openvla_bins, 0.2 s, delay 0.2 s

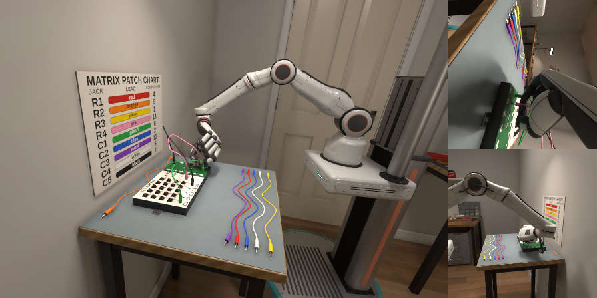R -112 58 845, -49 75 -45, 81 20 -55, 0, tips 23 53 153, 27 78 156, 9 63 90, -14 60 80, -31 60 72. Base. Camera 413, 9 -94 -34

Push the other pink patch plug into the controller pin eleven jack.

128 127 132 124 128 131 1 128 128 128 128 128 128 128 128 128 128 128 128 128 128 128 128 128 128
